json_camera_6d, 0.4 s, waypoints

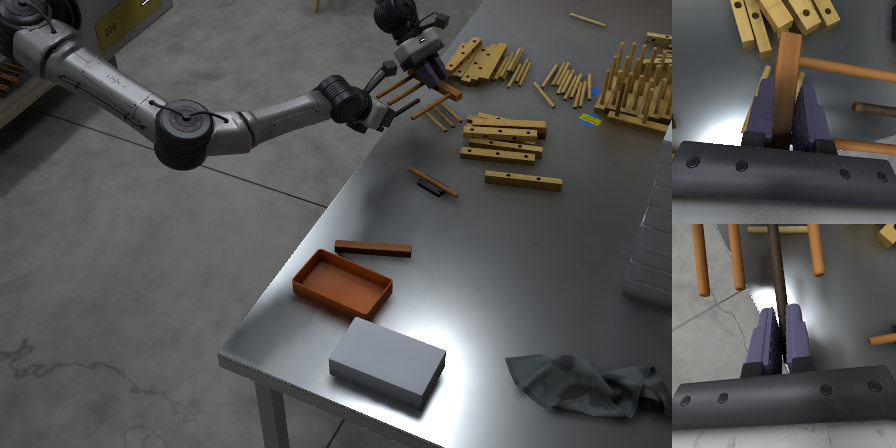R 105 -230 1924, 58 10 81, 67 50 -54, 8. L 224 -324 2008, 54 84 3, -74 49 -46, 19. Base. Camera 1276, -3 -72 -70
{"right": {"position": [0.105, -0.230, 1.924], "rotation": [0.459, -0.860, -0.224, 0.674, 0.501, -0.542], "gripper": 0.008}, "left": {"position": [0.224, -0.324, 2.008], "rotation": [0.403, -0.223, -0.887, -0.739, 0.493, -0.460], "gripper": 0.019}, "base": [0.000, 0.000, 0.000]}

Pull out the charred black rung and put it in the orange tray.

{"right": {"position": [0.104, -0.228, 1.922], "rotation": [0.461, -0.859, -0.222, 0.672, 0.502, -0.545], "gripper": 0.000}, "left": {"position": [0.222, -0.322, 2.007], "rotation": [0.410, -0.227, -0.884, -0.732, 0.496, -0.467], "gripper": 0.000}, "base": [-0.001, 0.037, 0.007]}
